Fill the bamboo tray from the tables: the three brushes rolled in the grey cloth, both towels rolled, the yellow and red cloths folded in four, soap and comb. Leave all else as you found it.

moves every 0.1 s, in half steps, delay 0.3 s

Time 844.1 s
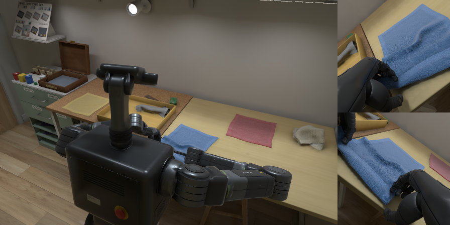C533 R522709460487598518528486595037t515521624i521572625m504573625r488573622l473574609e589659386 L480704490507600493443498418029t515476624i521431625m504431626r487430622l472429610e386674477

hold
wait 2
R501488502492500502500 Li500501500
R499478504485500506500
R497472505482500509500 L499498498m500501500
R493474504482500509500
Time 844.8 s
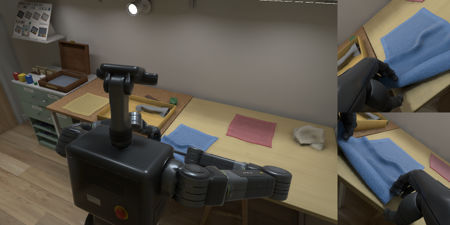C533 R522709460487598518528486595037t515521624i521572625m504573625r488573622l473574609e589659386 L480702490507600495443500418031t515476624i521430625m504430625r487430622l472429610e386674477

R482480509486500508500
R470488512489498505500
R462494514493496504500
R460496514493496506500
R460496514493496506500e481498538
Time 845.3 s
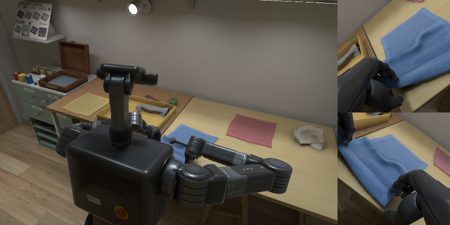C533 R521704462481598505529501596037t515521624i521572625m504573625r488573622l473574609e589654391 L480702489507600495443500418030t515476624i521431625m504431625r487430622l472429610e386674477

R464498513493498506500e480498536
R477504508497498503500
R490512503
R498516499 Lm500500501
R499516498
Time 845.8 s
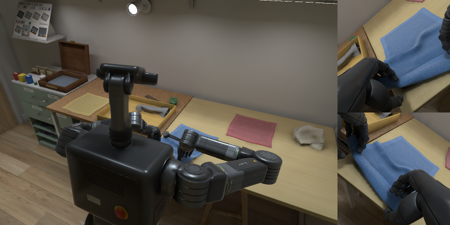C533 R511703465477597498526508596037t515521624i521572625m504573625r488573622l473574609e584654401 L480702489507600495443500418030t515476624i521431625m504431625r487430622l472429610e386673477

R501516498
R501516498
Li501500501
hold
Rm500500501 Lm500500499
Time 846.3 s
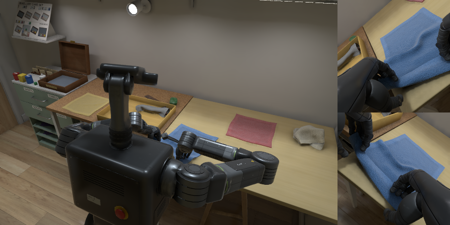C533 R510707466476597497525509596037t515521624i521572625m504573625r488573622l473574609e583656401 L480702489507600495443500418030t515476624i521431625m504431626r487430622l472429610e386673477

hold
Rm501501501 Li499500499
R499504496
R503504495r499501501 L503500495
R510504491 L508502490503500497500
R516504490 L512506484505500495500
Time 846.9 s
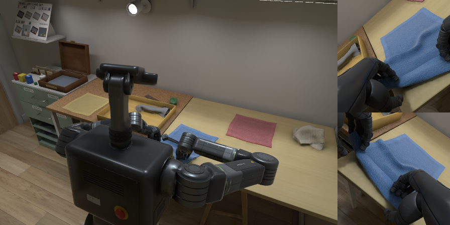C533 R510708466477597498525508596036t515521624i521572625m504572625r488572621l473574609e583657401 L480702489507600495443500418030t515476624i521431626m504431625r487430622l472429610e386673477

R519504487 L514506484504500493500
R519504487m499502501 L516506483502500493500
R522504488 L514506484505500495500
R520504489r499501500 L514508482505500495500
R522504488 L514508484505500495500m500500501
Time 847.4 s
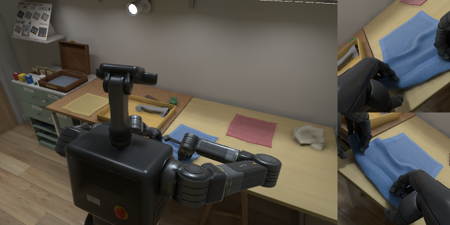C533 R513708464476597498525508597036t515521624i521572625m505572625r488572622l473574609e585656397 L483703487511599497443504418030t515476624i521431625m504431625r487430622l472429610e387676476

R519504487 L514506484505500495500
R520504489 L514506484505502495500
R520504489 L514508484505502495500i500499500
R520504489m500502501e511490481 L514508484505500495500
R518504489r499501501 L511504487503500495500
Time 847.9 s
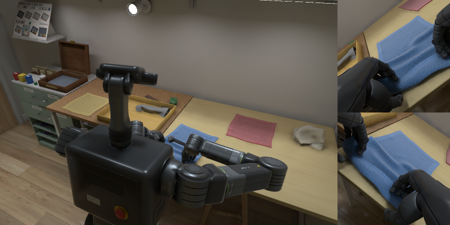C533 R517708463476597498525508597036t515521624i521572625m504572625r487573621l473574609e587656393 L486705484515599501444510418030t515476624i521431625m504431626r487430622l472429610e389679474

Lm501500499
Rm499503501 L501500498
hold
hold
Rm500502500
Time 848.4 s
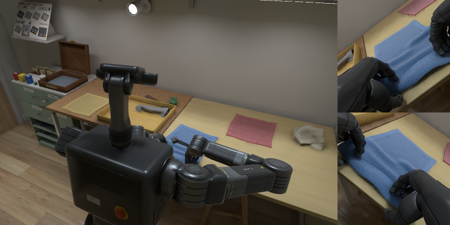C533 R521708461476597498525508597036t515521624i521572625m504572625r487573622l473574609e589654390 L489707481519598503443513419030t515476624i521430625m504430625r487430622l472429610e390682473

hold
L498496501i500501501m500501500
L497494505502500499500
Rm500502501r500501500 L496490507504500499500
L496488507
L496488507503500497500i500500499e493490506
L496490507503500497500m499500500e493490504
L496490507e493492504
L496488507504500499500i499500500e494494502
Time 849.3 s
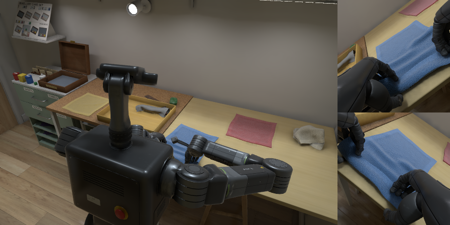C533 R521708461476597498525508597036t515521624i521572625m504573625r487573622l473574609e589654390 L488706482519598505444515419030t515476624i521431626m504431625r487430622l472429610e389681473

L496488507i499500500e494494502
L496488507504498499500e494494502
Rr499500500 L496488507504498499500
L494490508504500499500
L492490510504500499500
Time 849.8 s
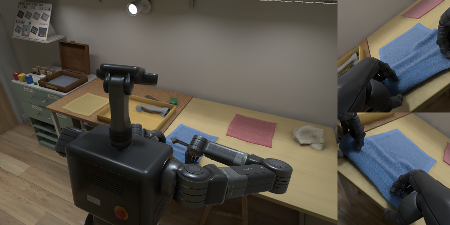C533 R521708461476597498525508597036t515521624i521572625m504573625r488573622l473574609e589654390 L488704484521598507444518419030t515476624i521430626m503431625r487430622l472429610e387680474

Rm499501501 L490488511m501500499
L490488509
L490488509i498501499
R503506495 L488488511m501499500
Rm499499501 L488488511i498502499
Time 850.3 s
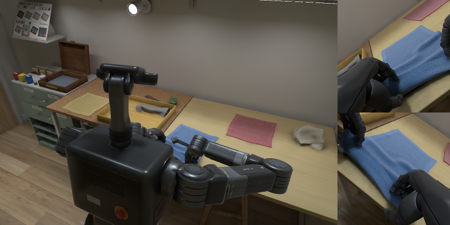C533 R521708461476597498525508597037t515521624i521572625m504573625r487573621l473574609e589654390 L487701486522597509444520420030t515476624i522430626m503431625r487430622l472429610e386678474

L488488511i498502500
L488486511
Rm499498500 L488488511i497502500m500500501
hold
Rr500499501 Li497503499
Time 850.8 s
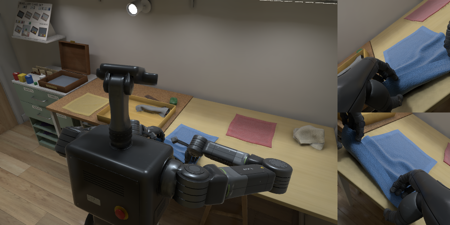C533 R520708461476597498524508597037t515521624i521572625m504574626r487573621l473574609e589654390 L486699488522597509443520420030t515476624i522430625m504431625r487430622l472429610e384676474

hold
Rm499498499 L495496503
hold
L496498501500498500500m500499500
Rr499500500 L501502496497498503500
L505508488493498504500i498501500
Rr499500499 L508512483491498504500
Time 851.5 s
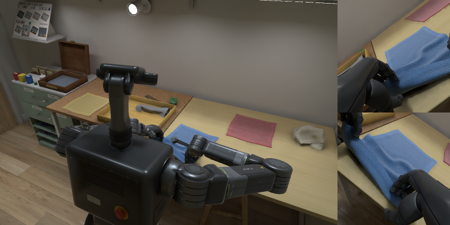C533 R520708461476597498524508597036t515521624i521572625m504572625r488573622l473574609e589654390 L485698489522597509443520420029t515476624i521431625m504431626r487430622l472429610e384675475

L510514481491498504500i499501500m501499500
L511514479489500505500i500501500
L513512478489500505500
Rm500501501r500501501 L513512478489500505500
L511512479491500504500i500501500
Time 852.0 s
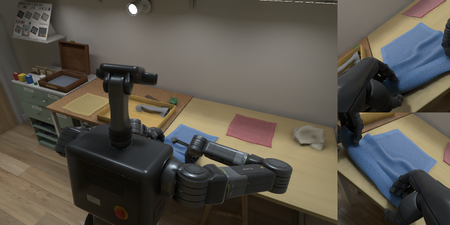C533 R521708461476597498525508597036t515521624i521572625m503571625r487572621l473574609e589654390 L487701485518598502444512418030t515476624i520431625m504431625r487430622l472429610e388678475

L507508486495500503500
hold
Rm500502501 Li501501499
hold
Rr499502501
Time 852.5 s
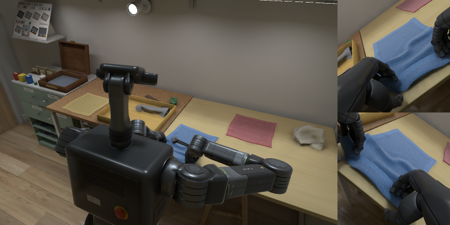C533 R521708461476597498525508597036t515521624i521572625m504571625r488572621l473574609e589654390 L489704481515599496443505418030t515476624i520431626m504431625r487430622l472429610e392679475

Lt500501500i500497501m500501500
Rm500502501 Lt500509502i499488503m500509494r500505498l500501499
Rm500503501 Lt500522502i497476502m500522478r501521485l503514495
Lt500531500i495471499m501523462r502528467l506528480
Lt500528497i495475496m503514460r503524453l506530463
Lm502505475r502509460l504518458
Rr499502500 Lm500502489r501502480l501506473
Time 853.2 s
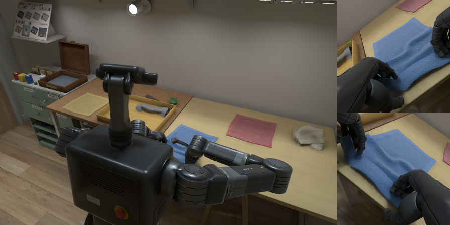C533 R521708461477597498525508597036t515521624i521572625m504572625r488573622l473574609e589654390 L489704481515599496443505418039t515484626i520420628m503441618r487437618l473432608e392679475

Lm500501493
Li500499500r500500498
Rm500503501 Lr500499497l501500498
hold
hold
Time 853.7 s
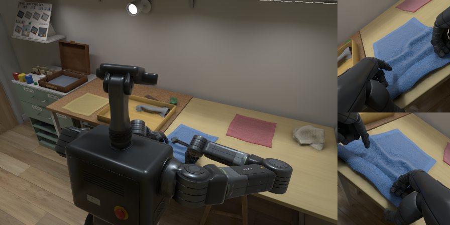C533 R521708461477597498525508597036t515521624i521572625m504572625r487573621l473574609e589654390 L489704481515599496443505418071t515512623i515395624m506456578r490461569l479462563e392679475

Rm501504501 Ll500500499
Ll500500499
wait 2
Lm500500501
Li502500500m499500512r500501505
Rm500504501r500501501 Li504500500m499491532r499499525l501502512
Li505500500m498462547r497474550l499489537
Lm499440538r496443550l493458547
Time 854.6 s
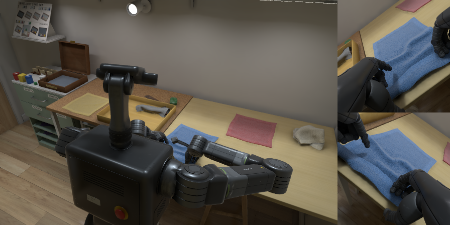C533 R521708461477597498525508596036t515521624i521572625m504572625r487573621l473574609e589654390 L489704481515599496443505418072t515512623i515394624m506456575r490460566l479462561e392679475

Rm499503501 Lm499447519r498441531l491437530
Rr499501501 Lm499473503r500456507l494445507
Lm500490499r501482498l499473495
Lm500496500r500491498l501491496
Rm500503502 Ll500495497
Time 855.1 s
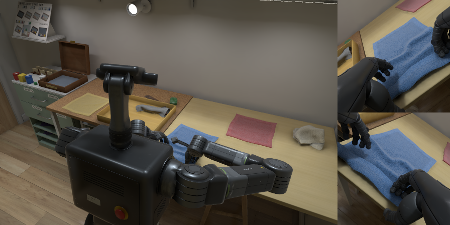C533 R521708461477597498525508596036t515521624i521572625m504573625r488573622l473574609e589654390 L489704481515599496443505418096t515512623i521395624m504399626r487407624l472415609e392679475

hold
Ll500498499
Ll500499500
Rm500503501r500502500
hold
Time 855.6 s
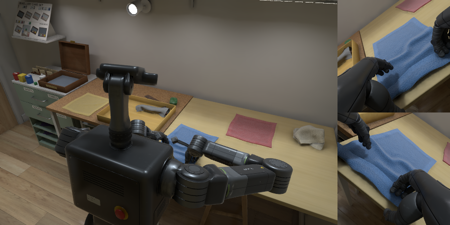C533 R521708461477597498525508596036t515521624i521572625m504573626r487573622l473574609e589654390 L489704481515599496443505418096t515512623i521395624m504394625r487393622l472396602e392679475

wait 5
Rm500503500
hold
hold
Rr499501500
hold
Rm499502501
hold
hold
hold
Rm500502502
hold
Rr500501501
hold
hold
Rm500502501
hold
hold
Rr500502501
hold
hold
Rm500502500
hold
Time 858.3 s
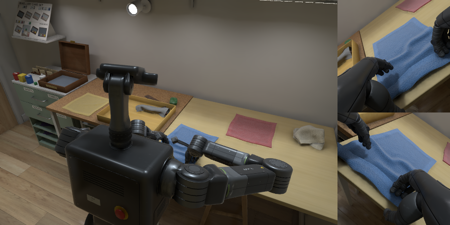C533 R521708461477597498525508596036t515521624i521572625m504572625r488573622l473574609e589654390 L489704481515599496443505418096t515512623i521395624m504394625r487393622l472396602e392679475

Rr499502500
hold
hold
hold
Rm500502501
hold
hold
hold
hold
hold
hold
hold
hold
Rr500502501
hold
Rm500502502
hold
hold
Rm500502501
hold
hold
Rr499502500
hold
hold
Rm500502500
hold
hold
hold
hold
Rm499502501
hold
hold
hold
hold
Rm500502501r500501501
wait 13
Rm500501501
hold
hold
hold
Rm500502501
hold
hold
hold
hold
Rr500502500
hold
hold
hold
hold
hold
hold
hold
hold
hold
Rr499501501
hold
hold
hold
hold
hold
hold
hold
hold
hold
Rm500503501
hold
hold
hold
Rr500502500
hold
hold
hold
Rr500501501
hold
hold
hold
hold
hold
hold
Rm499502500r499501500
hold
hold
hold
Rm500502501r500501501
hold
hold
hold
hold
Rm500502502
hold
hold
hold
hold
hold
hold
Rr500501500
Rm500502500
hold
hold
hold
hold
hold
Rm499502501
hold
hold
hold
hold
Rr499501501
hold
hold
hold
Rm500502501r500501500
R499506496501502498500 Lt500490501i500510501m500505500r500505500l500503502
R498508494511504493500 L499498496503500495500t500485501i500516501m500511500r500510500l500508504
R496508493520504489500 L498496494504500493500t500484501i500516501m500512500r500512500l500509505
R496508491524506488500 L498496494504500493500t500487500i500514500m500512500r500511500l500508504
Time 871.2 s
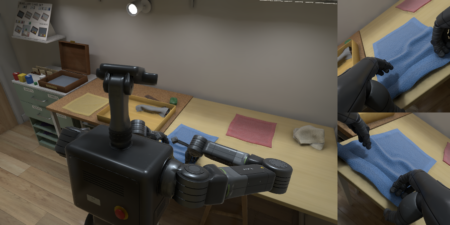C533 R521708461477597498525508596036t515521624i521572625m504572625r487573622l473574609e589654390 L489704481515599496443505418096t515512623i521395624m504394625r487394622l472396602e392679475

R496506493520504489500 L498496494503500495500t500487500i500514500m500512500r500512500l500507503
Rm500503501 Lt500486500i500513500m500512500r500512500l501508502
R499502498503502497500 L499502496501500498500t500487500i500511500m500512500r500512500l501511502
R499502498502502499500 L499502496t500496500i500505500m500512500r500512500l500512500
R499502498 L499504496t500498500i500503500m500510500r500510500l500512500
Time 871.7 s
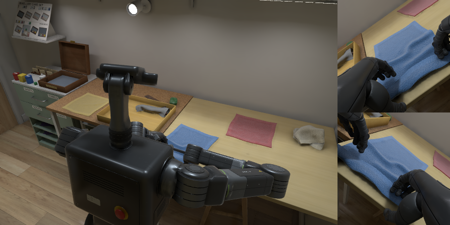C533 R520709461486598514528490595036t515521624i521572625m504573625r487574622l473574609e588659388 L489704480520598498444510418055t515487624i521422625m504414625r487413622l472409609e390680474

L499502496502500499500t500498500m500505500r500505500l500504500
R499500498500500500500 L499502496m500503500r500503500l500504500
Rm501501501 L499502496t500501500m500501500
Rr500499500 L497502497t500496500i500503500m500503500
R499502498500500500500 L497504497t500499500i501500500m500501500
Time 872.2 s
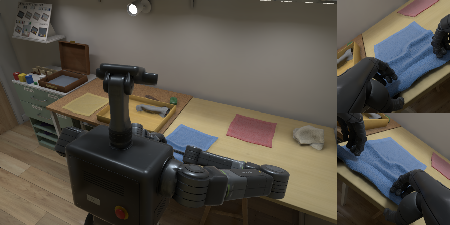C533 R520709461487598516529489595037t515521624i521572625m504573625r487574622l473574609e588660388 L489705479521598499444511418038t515480624i521428625m504426625r487426622l473423609e389681473

L497504497502500499500t500493499i500502500m500502500
R499500498 L499508496t500501500i500499500m500499500
Rm500501500 L499510498t500501500i500499500
Rm499501500 L499510498
L499510498
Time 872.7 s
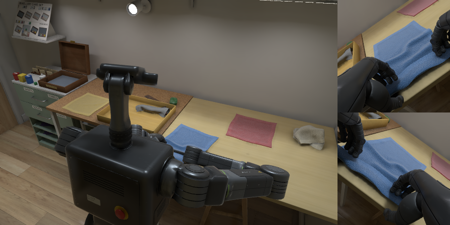C533 R520709461487598516529488595036t515521624i521572625m505573626r487573622l473574609e588660388 L488706479521598500444512418033t515477624i521429625m504429625r487427622l472425609e388681473

R499500498500500500500 L498510499
L498510499
hold
hold
hold
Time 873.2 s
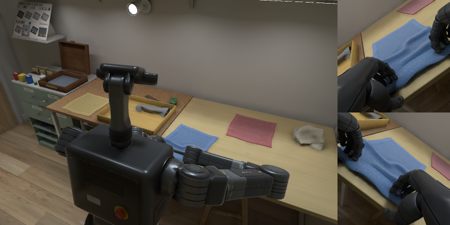C533 R520709461487598516529488595037t515521624i521572625m504573625r487573622l473574609e588660388 L488709479521598500444512418036t515478624i521428625m504427625r487427622l472425609e388682471

R500500500502500499500t500504500i500495500m500495500r500494500l500495500 L502500499t500495500i500504500m500505500r500506500l500505500
R501500502r500495500 L502500501502500499500
R501500504504500499500i500495500m500495500r500495500 L503500503503500497500i500504500m500505500l500505500
R501498504504500499500t500503501i500495500m500495500r500494500l500495500 L503500503503500497500t500496500i500504500m500505500r500506500l500505500
R501498504503500497500t500503501i500495500m500495500r500495500l500495500 L503498503504500499500t500497500i500504500m500505500r500506500l500505500
R501500504503500497500t500503500i500495500m500495500r500495500l500495500 L502498501504500499500t500497500i500504500m500505500r500506500l500505500
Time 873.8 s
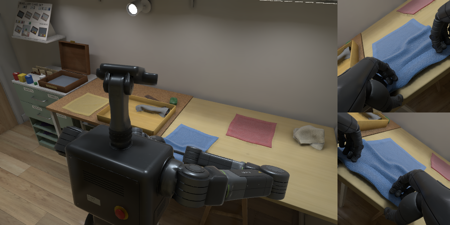C533 R521709461487598517529487595030t515524624i521568625m504569625r487569622l473570609e588660388 L488709479521598501444513418028t515475624i521431625m504431625r487431622l472429609e388683471

R501500504504500499500t500505500i500494500m500495500r500494500l500495500 L503500503504500499500t500496500i500504500m500505500r500506500l500505500
R501500504504500499500t499506500i500494500m500495500r500494500l500495500 L501500504503500497500t500496500i500504500m500505500r500506500l500505500
R501498504504500499500i500494500m500495500r500494500l500495500 L501500504503500497500t500496500i500504500m500505500l500505500
R501500504504500499500t500505500m500495500 L501500502503500497500t500496500i500504500m500505500e499496502
R501500504504500499500t500506500 L503500503504500499500t500496500i500504500
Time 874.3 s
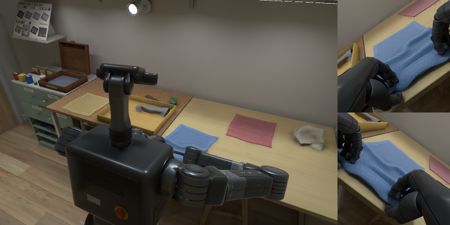C533 R521709463489597521528483594016t515530625i521560626m504561625r487561622l472562609e588661388 L489709480523597504444517419016t515469624i521438625m504439625r487440622l472437609e388683471

R501500504504500499500t501507498i500496499m500499499r500494500l500494500 L503500503504500499500t500496500i500504500
Rt501512496i500493498m500497499r500493500l500493500 Lt500496499i500502500r500504500l500504500
Rt501513495i500492497m500496498 L500500500t501490497i500504499m500503499r500505500l500505500
Rt500509497m500497499 Lt501485495i500507497m500505498r500505500l501505500
Lt501487496
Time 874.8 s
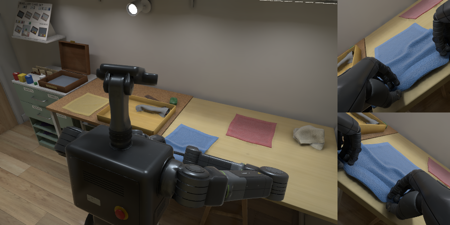C533 R522709464490597524528480594002t516538624i521554625m504557625r487554622l472555609e587661388 L490709481524597507444520420007t515465624i521443625m504443625r487444622l472441609e387683471

Ri499494498m500499500 Li499505498
Rt500507498 Lt500490497l500501500
Rt500506498i499495498 Lt500491497
Rt500505499i499496499 Lt500492497m500503499r500502499
Rt500503499r500498499l500499500 Lt500494498i500504499l500501500
Rt500502499i500497499m500500501 Lt500495498
Rt500501500
Rt500501500 Lt500496498i500503499
Ri500498500m500501500 Lt500496499m500502500
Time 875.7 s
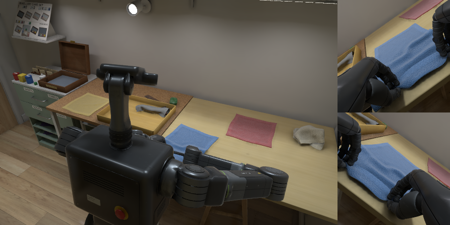C533 R522709464490597524528480594000t515539623i521554625m504555624r487551622l472552609e587661388 L490709481525597507444520420002t516461624i521444625m504445625r487448622l472447609e387683471

Rt500501500r501498500
Rt499500500i500499500
R499500498498500501500t500495501i500506501m500507502r500505501l499507501e501492504 L498500499498500501500t499502500i500496500m500495500r500494501l499493501
R499498498494500502500t500484501i500518501m500516502r500515501l498517502 L498498499495500503500t499514501i500485501m500485501r500481501l498484502
R499496496492500502500t500478500i500520500m500518500r500524500l499527500 L498498499493500504500t499523501i500478501m500477500r500477501l500475500
R499496498493500504500t500481500i500520500m500521500r501521499l501520500 L498496499493500504500t500521500i500481500m500479500r501481499l501479499
R499496498493500504500i500513499m500517499r501515498 L497496497492500502500m500483499r501486498l501487499
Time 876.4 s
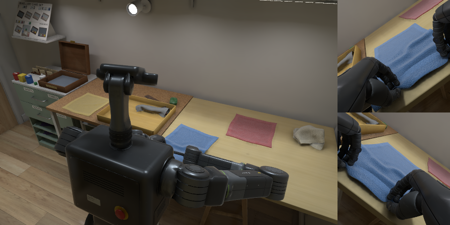C533 R522709464490597523528481594005t515536624i521555626m504557625r487553623l472555610e587661388 L490709481524597507444520420004t516462624i521443625m504443625r487446622l472444610e387683471

R499494498493500504500m500509500r500511498l502507499 L499494496492500502500m500489499r501489498l501493499
R497494497493500504500m500502500r500505499 L499494496492500502500t500502500m500498500r500495500
R497494495493500504500m500498500r499502500 L499494496493500504500m500503500
R498496494493500504500 L497496497493500504500r499502501
R499494496493500504500 L498494499493500504500
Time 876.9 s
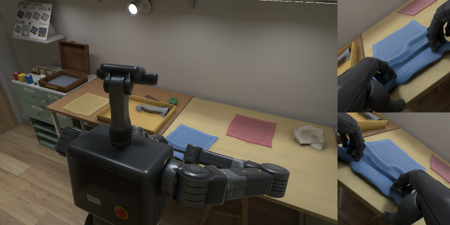C533 R521708463487598516528488595051t515514625i521579625m504582625r488581621l472581610e588658389 L490708480521598499443512418052t515485624i521421625m504416625r488418621l472419609e388682472

R500490500491500504500 L498490501491500504500
R499486504489500505500 L497486503489500505500
R500484506489500505500 L497484503487500505500
R499484504489500505500 L497484503487500505500
R499482504489500505500 L497482503489500505500
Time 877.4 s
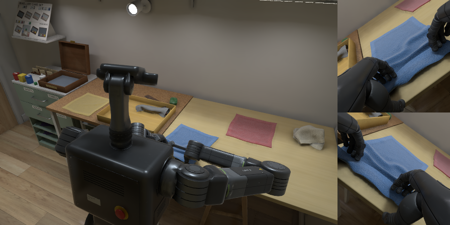C533 R521707463483598509529497596051t515514625i521579625m504580625r487580621l473582609e588656390 L489707480517598492443504418050t515486624i521421625m504420625r487420622l473418609e390680474

R500484506487500505500 L497484505489500505500
R502490514488500503500 L501490510491500506500
R504496522492498500500 L503494520493500506500
R505500528494498500500 L504498524495502505500
R505498528494498500500e493488522 L504500524497502505500
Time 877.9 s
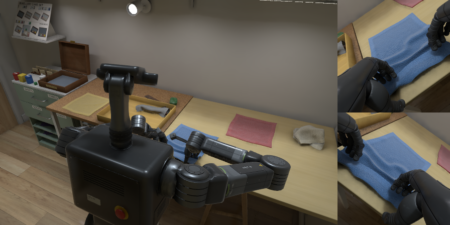C533 R521704464479598499529508595051t515514625i521579625m504580625r487580621l473582609e588653393 L488704482512598483443493418050t515486624i521421625m504420625r487420622l473418609e392677477

R505498528494498500500e491486523 L506500521497502505500
R505500526494498500500 L505500519495502505500
R503500518 L504498514
hold
hold
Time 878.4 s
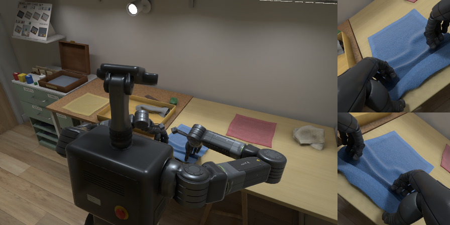C533 R522704470479598493527513595050t515514625i521579625m504580625r487580621l473582609e587651398 L489704487508597479443487419050t515486624i521421625m504420625r487420622l473418609e395676479

hold
R496498491500500500500 L497500495
R492500484 L494502491
R489500480498500501500 L493504489
R491502480 L495504489498500501500
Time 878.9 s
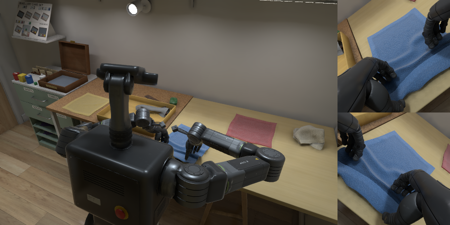C533 R523704472479597492527514595050t515514625i521579625m504580625r487580621l473582609e586650399 L490704488507597478442486420050t515486624i521421625m504420625r487420622l473418609e396675479

R491502482498500501500 L495502489
R491502482498500501500 L496502491
R493504487 L496506493498500501500
R496506493496500501500 L499508496497500503500
R499508498 L499510498
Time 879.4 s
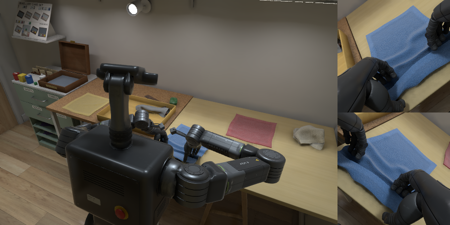C533 R520705467478597490527515595050t515514625i521579625m504580625r487580621l473582609e586651398 L488705486507597477442485420050t515486624i521421625m504420625r487420622l473418609e394676478

R499508498497500503500 L499508498496500501500
R499510498 L499510498
R499508496498500501500 L499508498498500501500
R497506490498500501500r500499500 L497506490
R498504484 L495506483m500500501
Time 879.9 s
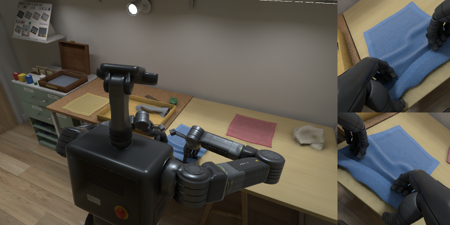C533 R520707467477597488526518595050t515514625i521579625m504580625r487580621l473582609e586652398 L488708485505597474443482420050t515486624i521421625m504420625r487420622l473418609e394677478

R497504480m500499501 L496504478
R496502478 L496504476
R496502478 L495504474r501500500
R496502478r501500501 L495504474
R496504478 L495504474
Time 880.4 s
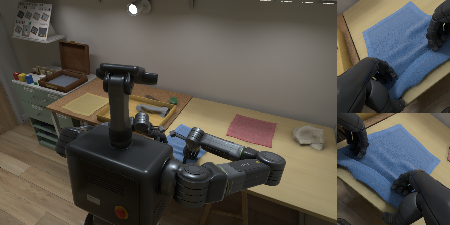C533 R519707464477597488526518595050t515514625i521579625m504579625r487580621l473582609e586653397 L488708483505597475443483420050t515486624i521421625m504421625r487420622l473418609e394677478

R496504478 L496504476m500500501
R498504478 L496504476
R498504476r499499500 L496504476r499500500e498500501
R496504476e504496493 L493504475
R496502476 L493504475
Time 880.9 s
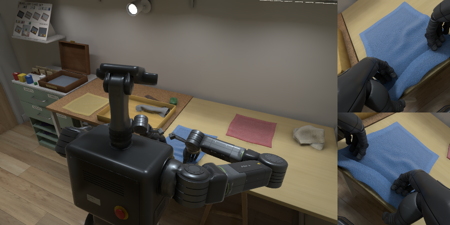C533 R519707460477597488526518595050t515514625i521579625m504579625r488580622l473582609e587653395 L487708478506597475443483420050t515486624i521421625m504421625r488420621l473418609e394678477

R496502478m499500500 L493504475
R496504478 L495504474
R496504478m500501500 L495504474
R496502478 L496504476r500500501
R498502484
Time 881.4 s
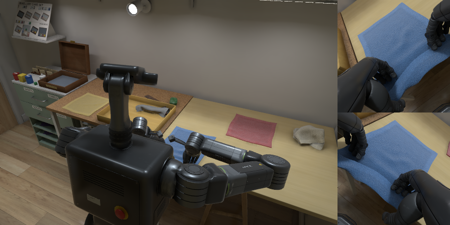C533 R518707455477597488526518595050t515514625i521579625m504579625r487580622l473582609e588653392 L486708473506597475443483420050t515486624i521421625m504421625r487420621l473418609e393679476

Rm500500501
hold
hold
hold
hold
